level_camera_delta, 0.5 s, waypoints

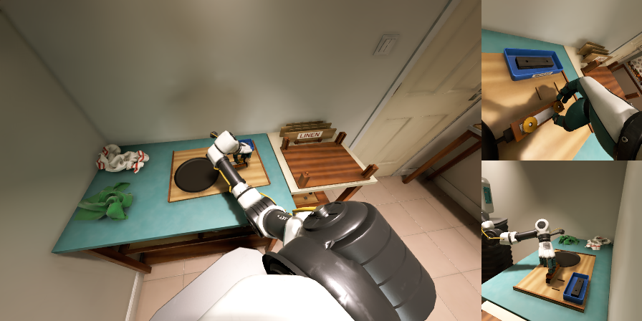R 4 616 571, 0 100 -1, 65 1 76, 30, tips 15 25 124, 24 69 125, 7 70 125, -10 41 60, -21 40 54. Base. Head -38 47. Camera 1493, 1 74 67, 100 -1 0

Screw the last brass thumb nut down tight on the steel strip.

R499501500500372500502t500499500m500500500r500499505l501500504 B500500500 E501500
